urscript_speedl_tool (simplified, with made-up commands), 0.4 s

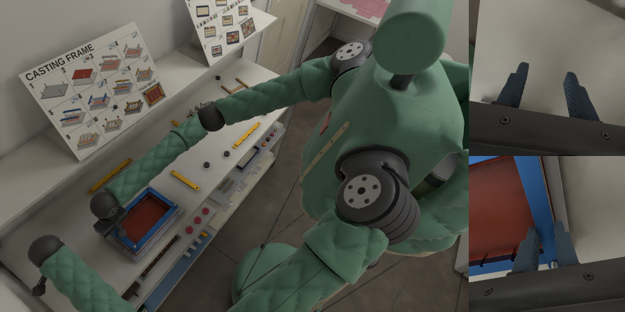R -313 1148 515, 0 100 0, -56 0 -83, 19. L -408 1091 332, 0 100 0, -90 0 43, 46. Base. Camera 2027, 9 78 62, 99 -12 0

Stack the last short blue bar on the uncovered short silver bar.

right: speedl(in_tool([-0.001, 0.003, 0.027, 0.00, 0.00, 0.00]), a=5)
right: rq_move(254)
left: speedl(in_tool([0.000, 0.000, 0.000, 0.00, 0.00, 0.00]), a=5)
left: rq_move(149)
set_base([0.000, 0.000, 0.000])
